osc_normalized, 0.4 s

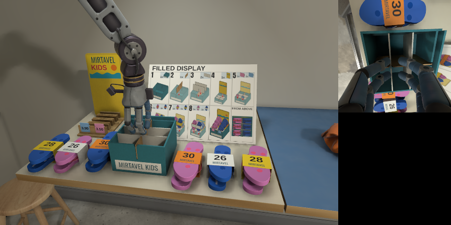R 780 -34 129, 4 6 -100, 70 71 8, 16, tips 18 -16 147, 18 16 147, -18 16 147, -18 -16 147. Base. Camera 514 -662 475, 47 78 -41, 85 -53 -4

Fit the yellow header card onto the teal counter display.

[0.040, 0.471, 0.292, 0.112, 0.107, 0.018, 0.75, 0.000, 0.000, 0.000, 0.000, 0.000, 0.000, 0.000, 0.000, 0.000, 0.000, 0.000, 0.000, 0.000, 0.000, 0.000]
